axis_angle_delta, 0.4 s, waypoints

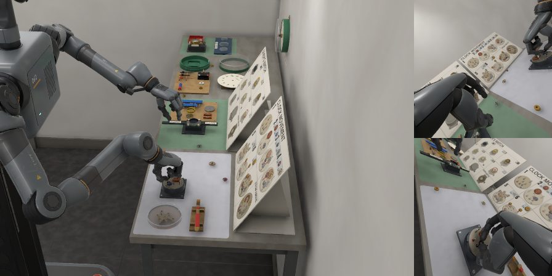R 501 0 48, 0 0 -100, 82 57 0, 0, tips 17 33 108, 25 54 109, 6 44 67, -13 42 60. L 489 310 114, 34 -16 -93, -85 39 -37, 22, tips 16 -20 124, 26 -72 125, 6 -44 75, -13 -41 66. Base. Camera 684 -1330 1092, -3 84 -55, 100 5 1

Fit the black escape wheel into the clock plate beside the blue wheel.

right position: 0.0 -0.1 -0.5; gripper: 0.0; thumb: 0.1 0.2 0.0; index: 0.0 -0.2 -0.1; middle: 0.0 0.0 0.0; ring: 0.0 0.0 0.0
left position: 0.0 0.0 0.0; gripper: 2.2; thumb: 0.0 0.1 0.0; index: 0.0 0.1 0.0; middle: 0.0 0.0 0.0; ring: 0.0 0.0 -0.1
base: 0.0 0.0 0.0
